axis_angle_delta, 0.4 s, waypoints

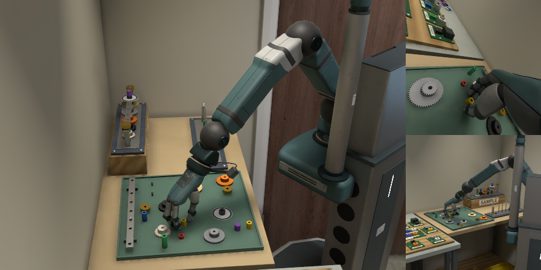R 85 617 823, 0 0 -100, 7 100 0, 22, tips 14 28 125, 24 65 126, 6 65 126. Base. Camera -689 1231 1641, 65 -57 -49, -66 -75 0

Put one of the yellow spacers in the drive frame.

position: 0.0 0.0 0.0; rotation: 0.32 0.76 0.56 0.1; gripper: 0.9; thumb: 0.1 0.6 0.0; index: 0.0 -0.6 0.0; middle: 0.0 -0.6 0.0
